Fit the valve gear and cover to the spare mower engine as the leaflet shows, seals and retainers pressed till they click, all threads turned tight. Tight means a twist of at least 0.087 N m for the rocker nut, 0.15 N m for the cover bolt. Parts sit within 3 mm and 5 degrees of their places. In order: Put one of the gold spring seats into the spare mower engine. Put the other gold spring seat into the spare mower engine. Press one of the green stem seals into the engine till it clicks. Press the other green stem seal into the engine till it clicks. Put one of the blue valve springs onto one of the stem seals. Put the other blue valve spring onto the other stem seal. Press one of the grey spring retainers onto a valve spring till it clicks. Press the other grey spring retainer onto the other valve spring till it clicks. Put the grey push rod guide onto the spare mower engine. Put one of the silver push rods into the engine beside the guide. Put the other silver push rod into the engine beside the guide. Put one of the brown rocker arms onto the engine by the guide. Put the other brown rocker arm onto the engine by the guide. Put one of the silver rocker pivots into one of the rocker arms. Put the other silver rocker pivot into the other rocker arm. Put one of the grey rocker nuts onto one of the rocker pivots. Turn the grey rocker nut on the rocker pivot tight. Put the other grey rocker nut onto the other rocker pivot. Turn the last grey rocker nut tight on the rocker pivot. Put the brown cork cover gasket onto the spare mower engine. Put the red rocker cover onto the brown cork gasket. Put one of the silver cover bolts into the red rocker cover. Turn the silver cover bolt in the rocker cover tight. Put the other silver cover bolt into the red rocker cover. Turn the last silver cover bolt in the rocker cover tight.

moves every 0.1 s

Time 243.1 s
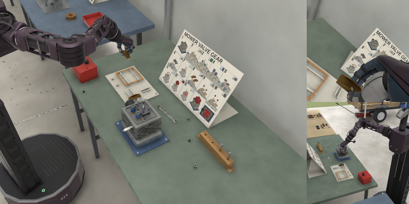C545 R468709544500600499588501548015t513526605i520553606m506553605r492535547l482535543e429655468

hold
R499500501t503513496m499493497r500501499
hold
B500497498
B501490493
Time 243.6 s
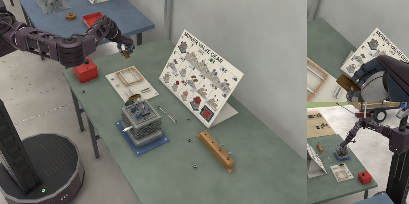C545 R468709543500600499588501548015t514526605i520553606m505552605r492536547l482535543e429655468

B502479485
B503468477
B503458470
Rt500513496 B503451466
B503446462
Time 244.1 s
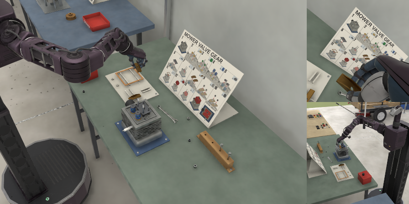C545 R483710519500600499592501540015t514526605i520553606m505552605r492536547l482535543e437655446

B504445461
B504446461
B503450464
B503456469
B503464474
